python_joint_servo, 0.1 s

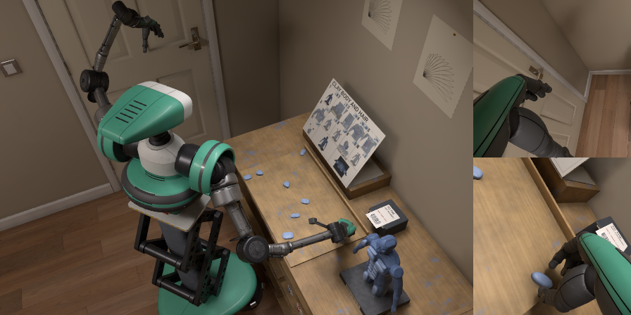R joints -40 36 46 87 81 -49 -46, 229 -624 41, 2 0 -100, 100 -9 2, 18, tips 15 24 124, 15 70 125, 6 44 74, -10 40 66, -21 39 60. L joints 106 57 -46 96 79 -115 32, 431 306 629, 0 0 -100, -100 0 0, 96, tips 15 12 123, 21 -106 124, 4 -106 125, -13 -107 122, -28 -104 102. Torso joints 331. Base. Camera -758 -822 1633, 56 37 -74, 47 -88 -9
right.servo_j([-0.703, 0.632, 0.803, 1.512, 1.407, -0.853, -0.809])
right.gripper.move(0.018)
right.move_thumb(0.015, 0.024, 0.124)
right.move_index(0.015, 0.070, 0.125)
right.move_middle(0.006, 0.044, 0.074)
right.move_ring(-0.010, 0.040, 0.066)
right.move_little(-0.021, 0.039, 0.060)
left.servo_j([1.857, 0.993, -0.803, 1.675, 1.380, -2.005, 0.555])
left.gripper.move(0.096)
left.move_thumb(0.015, 0.012, 0.123)
left.move_index(0.021, -0.106, 0.124)
left.move_middle(0.004, -0.106, 0.125)
left.move_ring(-0.013, -0.107, 0.122)
left.move_little(-0.028, -0.104, 0.102)
torso.move(0.331)
base.move(0.000, 0.000, 0.000)

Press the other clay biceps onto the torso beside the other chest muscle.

right.servo_j([-0.684, 0.625, 0.779, 1.486, 1.403, -0.837, -0.830])
right.move_middle(0.006, 0.044, 0.075)
right.move_ring(-0.010, 0.040, 0.067)
